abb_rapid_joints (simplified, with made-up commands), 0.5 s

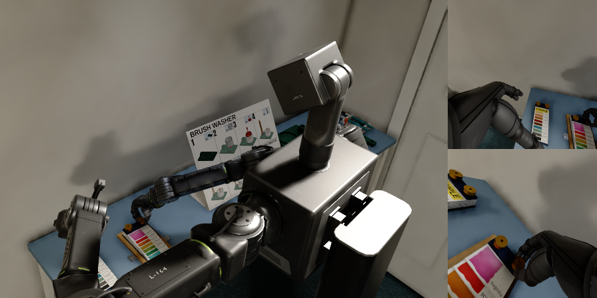R joints 52 5 -81 54 20 -50 64, 599 15 53, 0 0 -100, 100 9 0, 15, tips 9 25 104, 20 53 105, 5 52 105, -8 36 47, -18 35 43. L joints 91 90 -99 129 -118 49 -85, 461 303 331, 17 -56 -81, -84 -51 18, 81, tips 12 11 103, 20 -89 104, 5 -90 106, -8 -34 55, -18 -33 50. Torso joints 864. Base. Camera -281 721 1157, 51 -64 -58, -74 -66 8
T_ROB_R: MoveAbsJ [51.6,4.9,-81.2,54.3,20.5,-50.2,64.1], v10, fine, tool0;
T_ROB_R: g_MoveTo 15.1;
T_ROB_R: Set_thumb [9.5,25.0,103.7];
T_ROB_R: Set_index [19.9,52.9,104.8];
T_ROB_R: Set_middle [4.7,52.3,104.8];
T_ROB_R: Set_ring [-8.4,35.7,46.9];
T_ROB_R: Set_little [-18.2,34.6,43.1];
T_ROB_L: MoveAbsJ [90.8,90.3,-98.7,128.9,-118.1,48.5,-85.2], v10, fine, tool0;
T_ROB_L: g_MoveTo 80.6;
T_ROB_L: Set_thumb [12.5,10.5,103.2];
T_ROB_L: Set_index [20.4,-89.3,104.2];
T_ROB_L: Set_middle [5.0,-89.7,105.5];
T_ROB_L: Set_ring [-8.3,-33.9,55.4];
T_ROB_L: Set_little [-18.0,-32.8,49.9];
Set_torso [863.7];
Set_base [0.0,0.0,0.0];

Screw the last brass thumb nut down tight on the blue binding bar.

T_ROB_R: MoveAbsJ [51.1,3.2,-80.2,53.2,17.8,-54.1,69.5], v20, fine, tool0;
T_ROB_R: g_MoveTo 0.1;
T_ROB_R: Set_thumb [23.6,51.0,91.8];
T_ROB_R: Set_index [17.9,38.9,99.8];
T_ROB_R: Set_middle [4.4,39.7,98.9];
T_ROB_R: Set_ring [-8.9,35.2,47.2];
T_ROB_R: Set_little [-17.7,33.9,43.8];
T_ROB_L: MoveAbsJ [90.8,90.4,-98.7,128.9,-118.1,48.5,-85.3], v10, fine, tool0;
T_ROB_L: Set_thumb [12.4,9.7,102.8];
T_ROB_L: Set_index [20.4,-89.4,104.5];
T_ROB_L: Set_middle [4.9,-89.9,105.5];
T_ROB_L: Set_ring [-8.4,-34.1,55.5];
T_ROB_L: Set_little [-17.8,-32.8,49.9];
Set_base [0.0,-0.1,0.0];
